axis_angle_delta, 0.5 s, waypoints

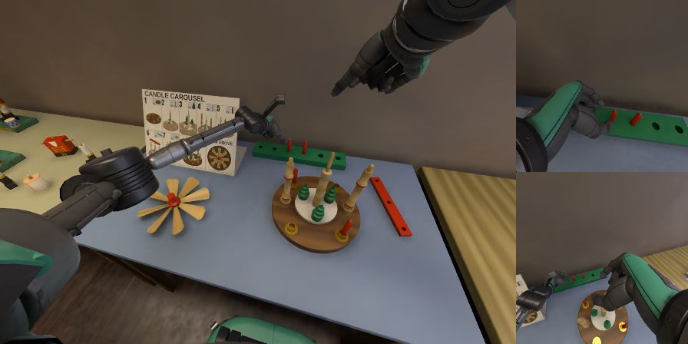R 502 -43 395, 32 47 -83, 81 -59 -2, 22, tips 15 21 124, 15 72 126, 6 44 75, -10 41 66, -22 39 60. L 723 92 105, 22 -58 -78, -92 -40 4, 20, tips 15 -22 124, 15 -72 125, 6 -44 74, -10 -40 66, -22 -39 59. Base. Head 15 41. Camera 126 21 539, 66 19 -72, 25 -97 -3

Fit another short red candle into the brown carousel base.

right position: 0.0 0.0 0.0; gripper: 2.2; thumb: 0.0 0.0 0.0; index: 0.0 0.0 0.0; middle: 0.0 0.0 0.0; ring: 0.0 0.0 0.0; little: 0.0 0.0 0.0
left position: 1.4 -2.4 -3.2; rotation: 0.80 -0.54 0.26 2.7; gripper: 0.9; thumb: 0.0 -0.9 0.0; index: 0.0 0.7 0.0; middle: 0.0 0.0 0.0; ring: 0.1 0.0 0.0; little: 0.0 0.0 0.0
base: 0.0 0.0 0.0
